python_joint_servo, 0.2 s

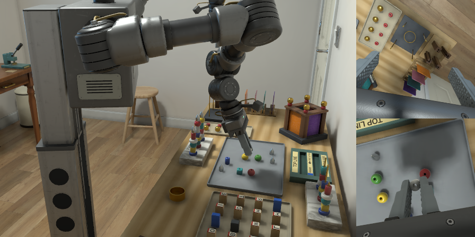R joints 102 3 -127 118 -69 -24 44, 479 -125 84, 39 -14 -91, -34 -94 0, 15. L joints -32 135 40 116 -70 32 149, 447 381 334, 0 0 -100, 0 100 0, 110. Torso joints 747. Camera 199 -1146 592, 6 93 -36, 100 -6 0
right.servo_j([1.773, 0.046, -2.209, 2.063, -1.211, -0.412, 0.765])
right.gripper.move(0.015)
left.servo_j([-0.563, 2.363, 0.693, 2.021, -1.221, 0.557, 2.604])
left.gripper.move(0.110)
torso.move(0.747)

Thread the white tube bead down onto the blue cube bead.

right.servo_j([1.832, 0.176, -2.213, 2.051, -1.167, -0.379, 0.604])
right.gripper.move(0.010)
left.servo_j([-0.562, 2.361, 0.692, 2.023, -1.221, 0.555, 2.604])
